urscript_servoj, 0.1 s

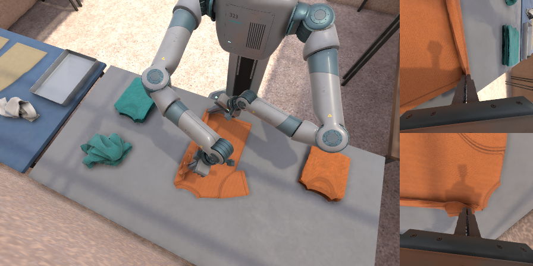R joints 85 2 -99 72 71 -102 -22, 681 -31 77, 16 -45 -88, 99 7 14, 3. L joints 69 30 -103 134 46 -49 113, 361 -68 27, -1 -64 -77, 0 -77 64, 4. Torso joints 694. Base. Camera 863 146 979, -35 -21 -91, -39 92 -6
servoj([1.4886, 0.0282, -1.7291, 1.2592, 1.2347, -1.7799, -0.3754]) # right
rq_move(249) # right
servoj([1.2048, 0.5235, -1.7999, 2.3381, 0.8046, -0.8468, 1.9651]) # left
rq_move(247) # left
set_torso([0.694])
set_base([0.000, 0.000, 0.0000])

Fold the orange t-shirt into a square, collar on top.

servoj([1.4632, -0.0801, -1.7918, 1.1430, 1.1931, -1.8126, -0.3873]) # right
rq_move(254) # right
servoj([1.2046, 0.5244, -1.8001, 2.3379, 0.8056, -0.8439, 1.9634]) # left
rq_move(255) # left
set_base([0.000, 0.000, 0.0002])
